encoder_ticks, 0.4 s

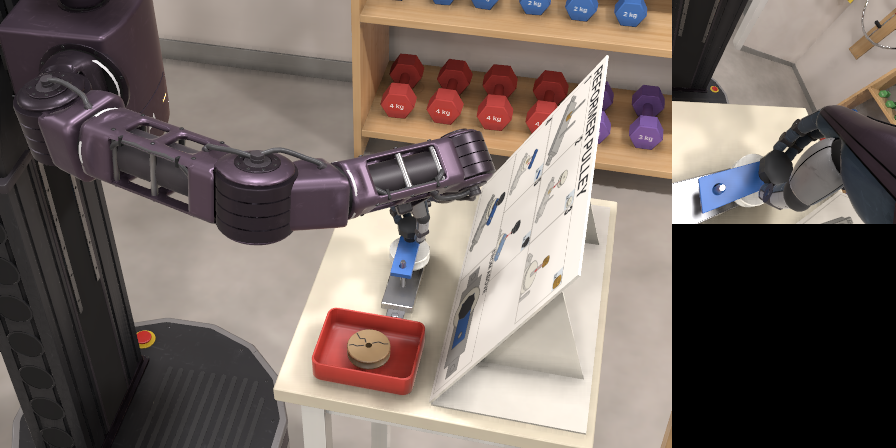R joints 95 28 -105 72 136 -80 -93, 495 -63 83, 0 0 -100, -63 78 0, 32, tips 13 16 105, 20 60 106, 5 60 105, -8 34 55, -18 33 50. Torso joints 573. Base. Camera 643 -1116 1063, -17 72 -68, 98 21 -3
3134,2366,855,2865,3595,1141,988,32,13,16,105,20,60,106,5,60,105,-8,34,55,-18,33,50,573,0,0,2048

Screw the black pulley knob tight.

3197,2468,781,3053,3554,1425,1328,14,15,37,99,18,48,102,5,51,102,-8,34,52,-18,34,46,572,0,0,2048
